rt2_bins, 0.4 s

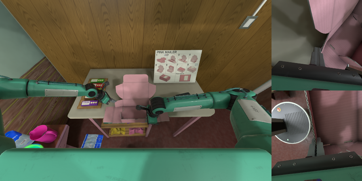R 377 -77 890, 1 17 -98, 100 2 2, 3. L 524 170 902, 16 -53 -83, -81 -56 20, 0. Base. Head 0 50. Camera 131 1 1505, 64 0 -77, 0 -100 0

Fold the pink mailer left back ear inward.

0 128 128 128 128 128 128 255 105 108 132 128 126 182 255 128 128 128 128 128
